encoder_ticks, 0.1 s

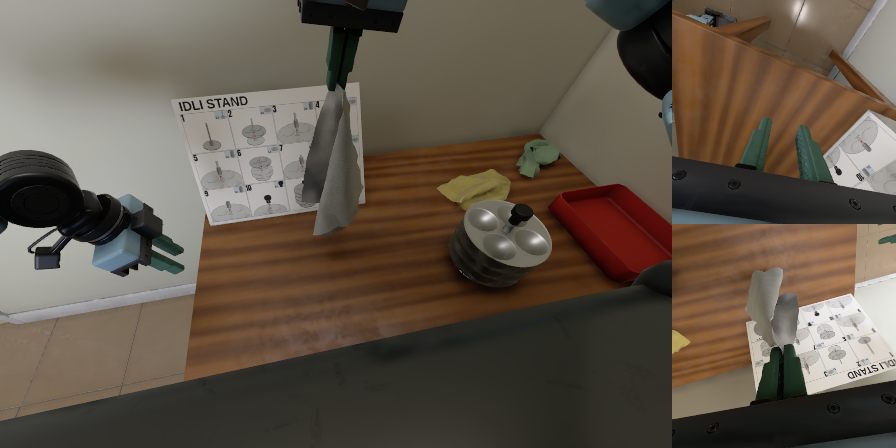R joints 128 25 -81 86 101 -96 64, 526 -87 389, 15 14 -98, 0 99 14, 2. L joints 107 59 -94 117 91 -70 -24, 441 227 143, 5 -26 -97, 99 16 1, 29. Torso joints 456. Base. Camera 156 -13 563, 58 -12 -80, -19 -98 0
3505,2337,1132,3029,3200,950,2777,2,3265,2720,973,3375,3080,1251,1772,29,456,0,0,2048

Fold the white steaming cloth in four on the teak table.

3505,2338,1132,3028,3200,950,2775,6,3265,2718,973,3373,3080,1250,1773,29,456,0,0,2048
